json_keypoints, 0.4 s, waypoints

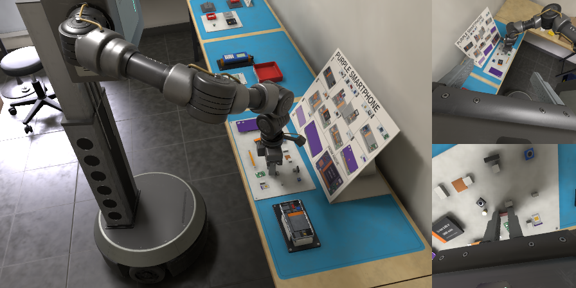R 558 -306 15, 0 1 -100, 7 -100 0, 15. L 395 69 602, 38 -65 -66, -89 -46 -6, 110. Base. Camera 459 -1164 958, -6 72 -69, 100 1 -7
{"right": {"points": [557.7, -306.1, 135.1, 556.7, -287.8, 15.2, 559.2, -323.2, 15.0]}, "left": {"points": [349.5, 146.4, 681.8, 337.3, 39.1, 598.4, 452.7, 98.4, 606.5]}, "base": [0.0, 0.0, 0.000]}

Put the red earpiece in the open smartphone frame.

{"right": {"points": [552.0, -307.1, 134.1, 550.3, -281.3, 14.2, 553.9, -331.6, 14.0]}, "left": {"points": [349.5, 146.4, 681.7, 337.3, 39.1, 598.3, 452.7, 98.4, 606.4]}}
